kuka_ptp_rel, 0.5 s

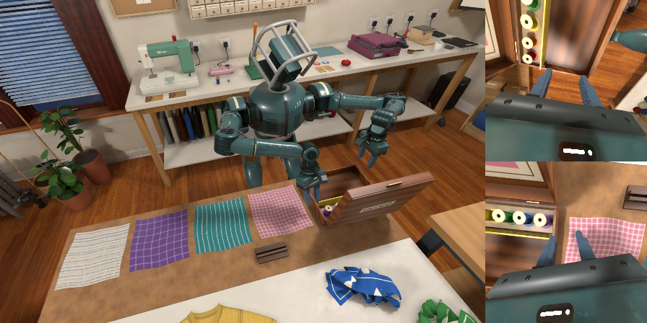R joints 107 19 -104 98 -95 73 63, 500 -16 110, 35 5 -93, 30 -95 6, 37. L joints 99 54 -79 107 101 -107 -35, 425 245 182, 0 1 -100, -100 0 0, 53. Torso joints 242. Base. Camera 979 -374 864, -71 13 -69, 24 97 -6

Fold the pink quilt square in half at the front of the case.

R: PTP_REL {A1 0.54, A2 11.47, A3 1.11, A4 6.44, A5 5.34, A6 1.23, A7 -24.28}
R: GRIP(39.3)
L: PTP_REL {A1 -1.61, A2 -7.86, A3 -0.56, A4 -0.44, A5 -1.04, A6 2.08, A7 7.06}
L: GRIP(50.8)
